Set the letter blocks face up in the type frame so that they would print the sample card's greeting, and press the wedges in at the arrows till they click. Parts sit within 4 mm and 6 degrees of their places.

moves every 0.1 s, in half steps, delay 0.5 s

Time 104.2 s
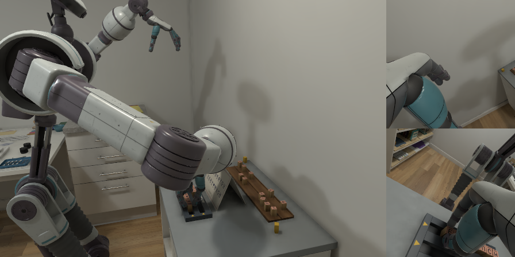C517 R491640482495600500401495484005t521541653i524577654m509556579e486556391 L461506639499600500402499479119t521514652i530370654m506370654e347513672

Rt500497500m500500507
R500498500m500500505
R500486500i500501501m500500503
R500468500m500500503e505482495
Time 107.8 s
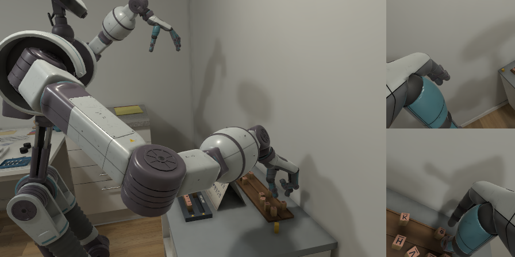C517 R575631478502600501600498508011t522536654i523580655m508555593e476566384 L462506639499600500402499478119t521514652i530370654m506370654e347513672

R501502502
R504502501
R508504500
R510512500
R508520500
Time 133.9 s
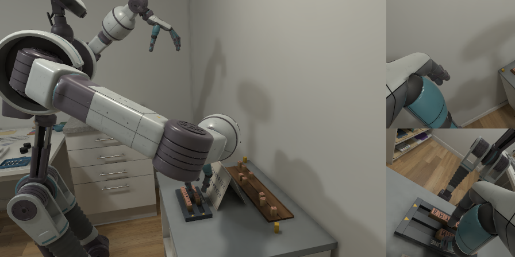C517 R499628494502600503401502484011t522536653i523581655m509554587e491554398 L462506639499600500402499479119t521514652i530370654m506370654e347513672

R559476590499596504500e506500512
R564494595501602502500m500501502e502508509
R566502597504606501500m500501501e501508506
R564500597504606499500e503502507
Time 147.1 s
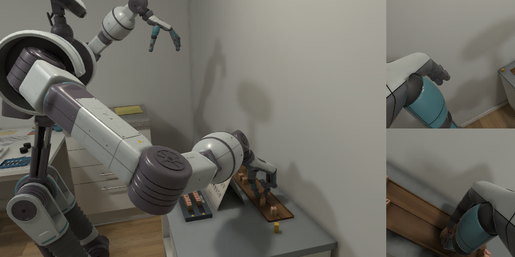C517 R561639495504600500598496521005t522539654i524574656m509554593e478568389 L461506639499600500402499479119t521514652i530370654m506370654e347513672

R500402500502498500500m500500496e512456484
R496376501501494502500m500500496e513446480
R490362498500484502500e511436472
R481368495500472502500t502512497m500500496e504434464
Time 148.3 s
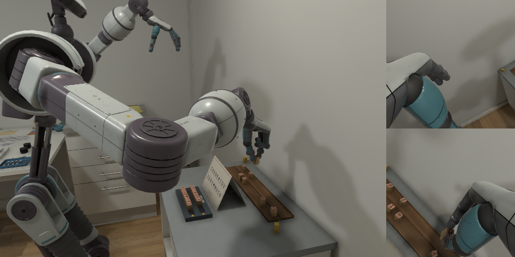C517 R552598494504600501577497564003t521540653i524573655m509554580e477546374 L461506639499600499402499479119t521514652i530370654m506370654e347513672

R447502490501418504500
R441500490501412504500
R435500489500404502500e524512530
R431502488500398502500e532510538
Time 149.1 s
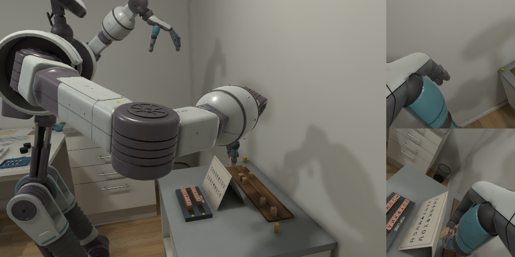C517 R528598489502600503469497595004t521540653i524572655m509555579e477539371 L461506639499600500402499479119t521514652i530370654m506370654e347513672

R439572490497408503500t503513497m500501499e530530554
R447598492498422501500e523540551
R459616492498442501500e513548542
R472608496498460501500
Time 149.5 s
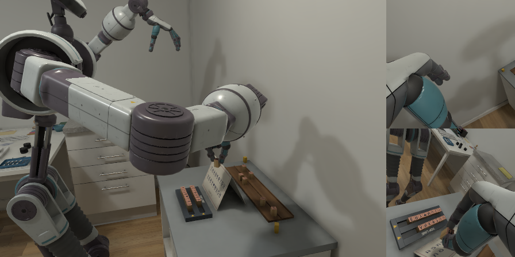C517 R513599486500600504413498549004t521540653i524572655m509555579e484541380 L462506639499600500402499478119t521514652i530370654m506370654e347513672

R484586496498476501500
R492558498498488500500
R498528500
hold
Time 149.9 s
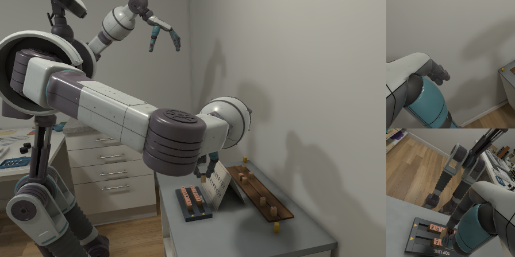C517 R502617484498600503400498495004t522540653i524572655m509556578e488548389 L461506639499600500402499479119t521514652i530370654m506370654e347513672

hold
R498504500
R500508500500500498500
R500516500500498498500
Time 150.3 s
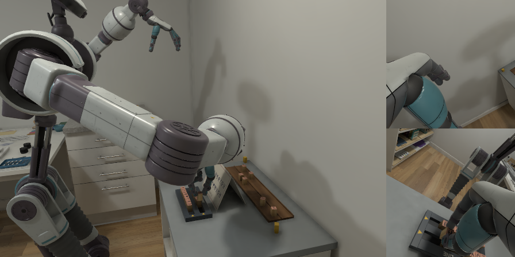C517 R500631484497600501401497484004t522540653i524572655m509556578e488554392 L462506639499600500402499479119t521514652i530370654m506370654e347513672

R500520500500498498500
R498524501
R499524504500500498500
R499524504
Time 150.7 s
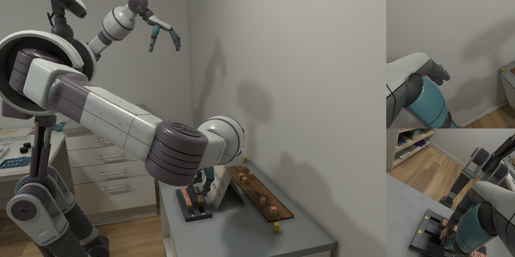C517 R500632484498600501401498484004t522540653i524573655m509556578e488555393 L461506639499600500402499479119t521514652i530370654m506370654e347513672

R500522502t501510497i501491497
R500516500t500503499i500497499e501500504
R502510500t500499500i500501500
hold
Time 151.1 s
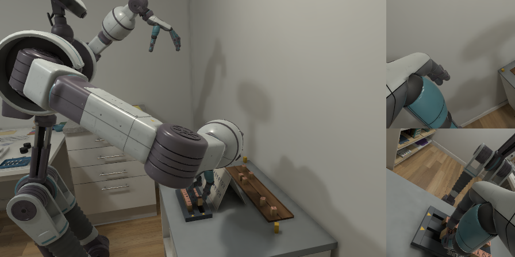C517 R500636484499600502402499483004t522540653i524572655m509556578e487557393 L461506639499600500402499479119t521514652i530370654m506370654e347513672

Rt500499500i500501500
R502500500t500499500
Rt500497500i499503500
Rt500496500i499507500m500498503
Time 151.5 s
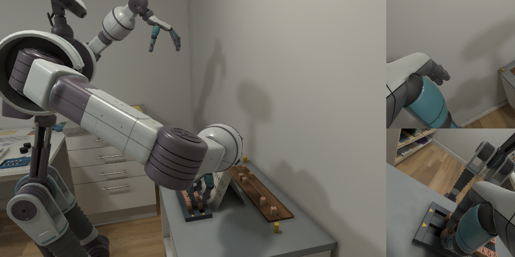C517 R500640484499600502401499483006t522539653i524574655m509556578e487557394 L461506639499600500402499478119t521514652i530370654m506370654e347513672

Rt500497500i499506500m500499505
Rt500500499i500503500m500499510
R500496500t500502500
R500482500m500500505
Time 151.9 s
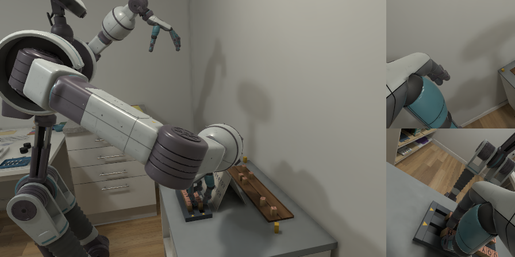C517 R501640484499600502401499483008t522537654i524575655m509556578e487558395 L461506639499600500402499479119t521514652i530370654m506370654e347513672

R502464499500502500500m500500503
R510444492500506500500m500500503
R527436480500518500500
R560444463500542502500m500500503e488466456
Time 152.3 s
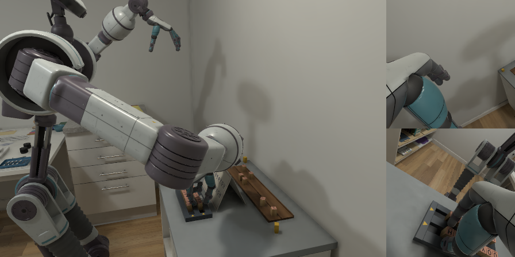C517 R501640485499600502401499483012t522535653i523580655m509554586e487558395 L461506639499600500402499479119t521514652i530370654m506370654e347513672

R592462448500566502500e479470448
R621482438500586502500e473480449
R636496437500598502500e472488454
R637506448500602502500e475494465
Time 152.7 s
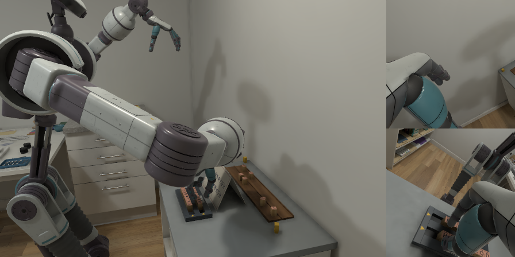C517 R503629483500600502401500488010t522536654i523580655m509554591e487553391 L461506639499600499402499479119t521514652i530370654m506370654e347513672

R634508463500604500500e481500475
R632514481500604498500e485504484
R623526494500600498500e490510491
R608532505501590496500e493512496
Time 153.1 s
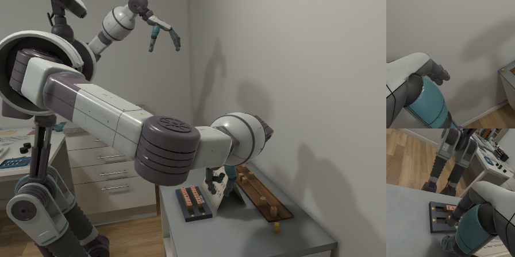C517 R526624471498600501410498545010t522536654i523580655m509554593e482549381 L461506639499600500402499479119t521514652i530370654m506370654e347513672

R588530508501574496500e494512499
R557522511503548495500e496508501
R526518510501524494500
R506510508501510496500
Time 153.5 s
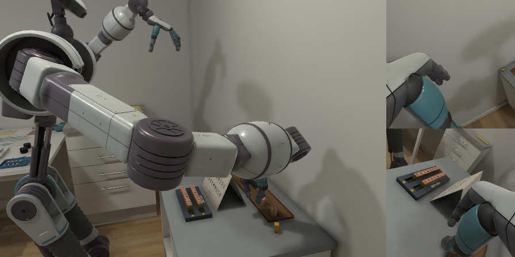C517 R553627466497600502464497593010t522536654i523580655m509554593e480549379 L461506639499600500402499478119t521514652i530370654m506370654e347513672

hold
hold
hold
R501504504
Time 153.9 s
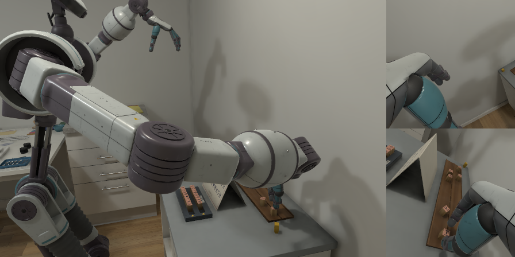C517 R567631468499600503501497600010t522536654i523580655m509554593e480551380 L462506639499600500402499479119t521514652i530370654m506370654e347512672

R502506509
R502512511500498500500
R500518508
R501524504
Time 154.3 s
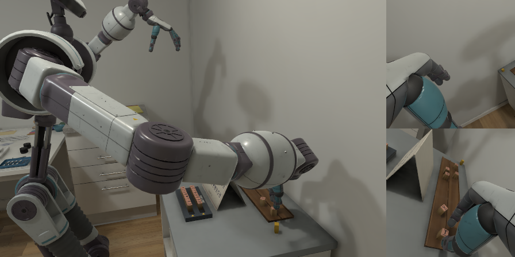C517 R567632468500600504502496600010t522536654i523580655m509554593e480551380 L461506639499600500402499479119t521514652i530370654m506370654e347513672

R501526502t500503500i500497500
R500522500t500506500i501494500
R498516500i501493500
R500508500t500506500i501493500
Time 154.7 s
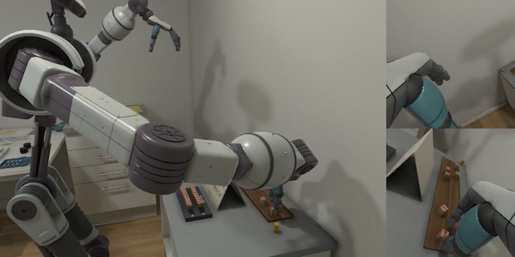C517 R567635470500600504501496600010t522536654i523580655m509554593e481553382 L461506639499600500402499478119t521514652i530370654m506370654e347513672

Rt500502499i500497499
Rt501507498i501493498m500500498
Rt501511496i501489496m500499496
R500496500t501513496i502488496
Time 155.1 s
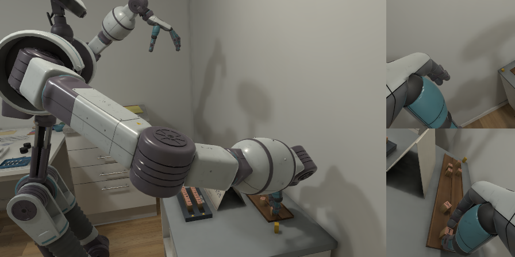C517 R567639470500600504501496600004t522540654i524576656m509554593e481555383 L462506639499600500402499479119t521514652i530370654m506370654e347513672

R500476500t501513496i502487496m500500496
R500454500m500500496
R497426497500502500500m500500496e498462475
R488414491500508500500m500500496e489452460
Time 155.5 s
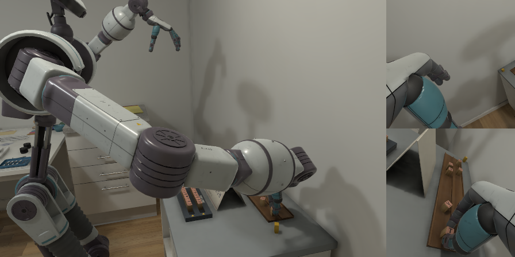C517 R567640470500600504501496600003t522541653i524575655m509554591e481555383 L461506639499600500402499479119t521514652i530370654m506370654e347513672

R465418484498526500500
R437440481500542500500m500500496
R420470481500550500500
R421488486500550500500m500501497
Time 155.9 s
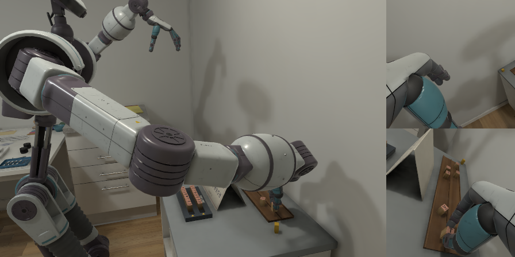C517 R567631470500600504502496600002t521542653i524574655m509553586e481551380 L462506639499600500402499479119t521514652i530370654m506370654e347513672

R424498491502548500500
R424502499502548500500
R423504505500548500500m500501498e447502461
R422504509500548500500e448524469
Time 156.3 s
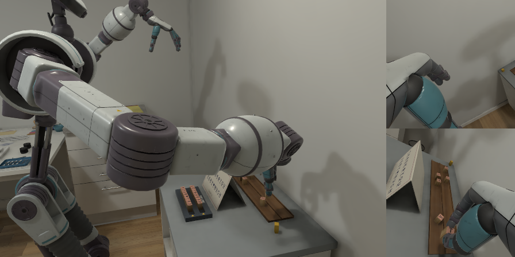C517 R556618466501600502528498596002t521542653i524574655m509554582e470541365 L461506639499600499402499479119t521514652i530370654m506370654e347513672

R422508510500548500500e454534477
R419514520500550498500
R416524528499550498500
R414526533498552500500
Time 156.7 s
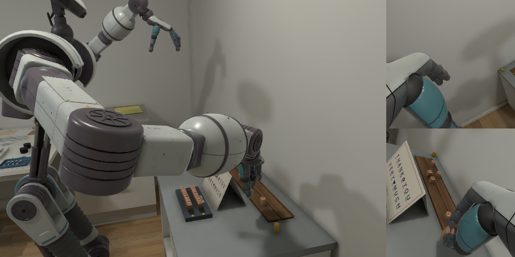C517 R540618466502600502559497581003t521542653i524574655m509555580e458538354 L462506639499600499402499479119t521514652i530370654m506370654e347513672

R404538541498556500500
R401544547498558500500
R425540538498542500500t503512497
R459528525498524500500
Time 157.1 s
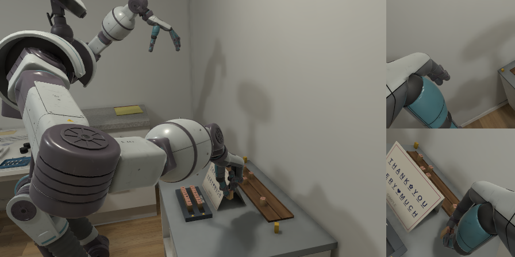C517 R522621469503600501583497555003t521542653i524574655m509555578e451545351 L461506639499600499402499479119t521514652i530370654m506370654e347513672

R485518513e503536521
hold
hold
R500500500498500500500
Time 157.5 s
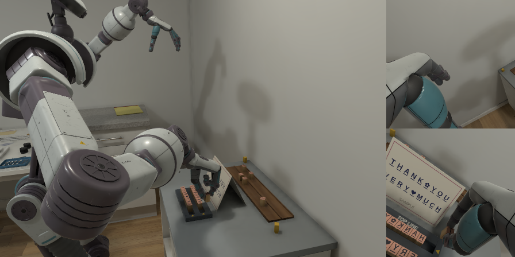C517 R505628477503600501597497523003t521542653i524574655m509555578e452557356 L461506639499600500402499478119t521514652i530370654m506370654e347513672

hold
hold
R498504500
R499510498502502500500
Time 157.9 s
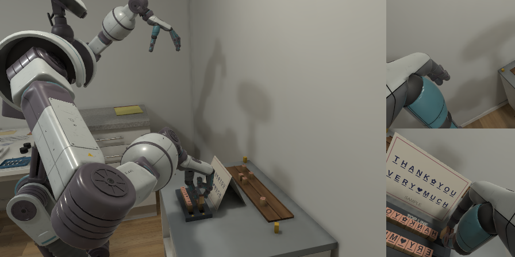C517 R502630479503600500599497517003t522542653i524574655m509555578e452565360 L462506639499600500402499479119t521514652i530370654m506370654e347513672

R497516497
R498520500
R498522501
R499524504
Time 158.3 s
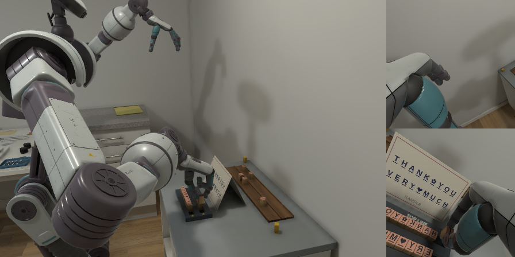C517 R502631479504600500599497517003t522542653i524574655m509555578e452565361 L461506639499600500402499479119t521514652i530370654m506370654e347513672

R499524504
R499522504t501509498i501490497
R501516502t500503499i500497499
R502510500t500499500i500501500
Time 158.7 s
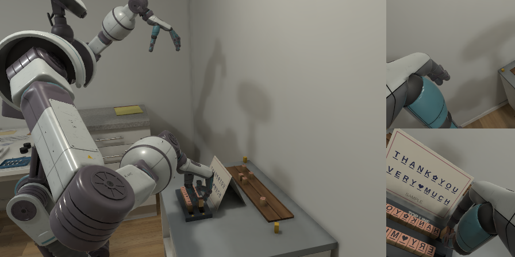C517 R501635479503600500599497516003t522542653i524574655m509555578e451567361 L461506639499600500402499479119t521514652i530370654m506370654e347513672

R504504501
Rt500499500i500501500
hold
Rt501497500i500503500
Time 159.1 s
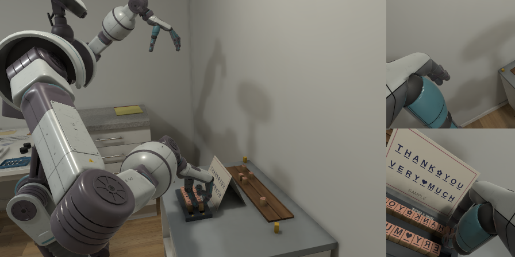C517 R501639480503600500599497516004t522541653i524575655m509555578e451569362 L461506639499600500402499479119t521514652i530370654m506370654e347513672

Rt501495500i500505500m500499503
Rt500496500i499504500m500499505
Rt499499500i499502500m500500507
R500494500m500500508
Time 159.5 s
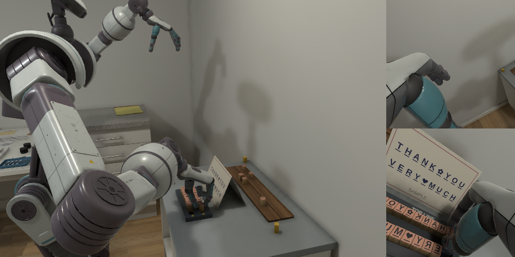C517 R502640480503600500599497516006t521539653i524577655m509555578e451569362 L461506639499600500402499479119t521514652i530370654m506370654e347513672

R500476498m500500504
R505452495m500500503
R516430485500504500500m500500503e510458484
R533420471500508500500
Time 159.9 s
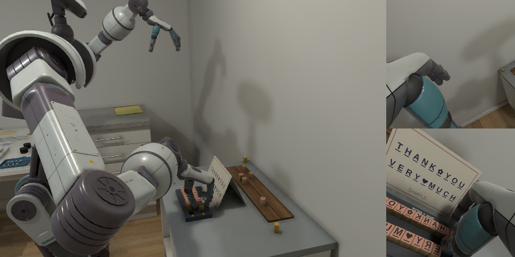C517 R502640480503600500599497516012t522535653i523581655m509554583e451569362 L461506639499600500402499479119t521514652i530370654m506370654e347513672

R565428458500516500500m499500503
R592452450500524502500m499500503
R614476451500530502500
R622492461500534500500e533504524
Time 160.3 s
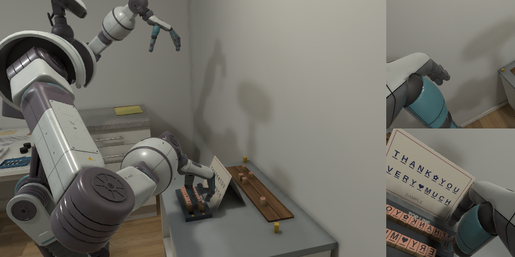C517 R503631478504600501599496515011t521536653i523581655m509554589e452565360 L461506639499600500402499479119t521514652i530370654m506370654e347513672

R618504486500536498500e548524548
R613510518499536498500e563542574
R605522553499536498500e574560604
R593538575499534498500e574566622
